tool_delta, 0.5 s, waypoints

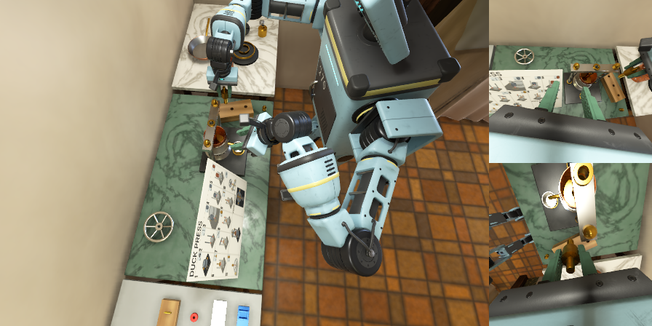R -83 734 602, 0 100 -1, -100 0 6, 30. L -21 603 320, -62 75 23, 35 0 94, 42. Base. Camera 1801, 0 93 37, 100 0 0

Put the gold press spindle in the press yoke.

R555497475500500411496 L500500500 B500500500
